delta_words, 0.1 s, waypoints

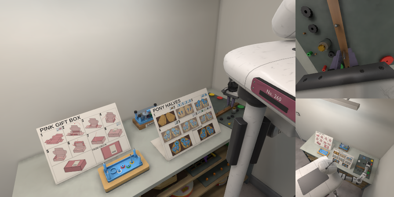R 574 681 1093, 0 100 0, -56 0 83, 22. Base. Camera 730, -4 46 89, 100 9 0

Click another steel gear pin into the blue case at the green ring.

R right 0 tipaway 0 close 22 B500500500
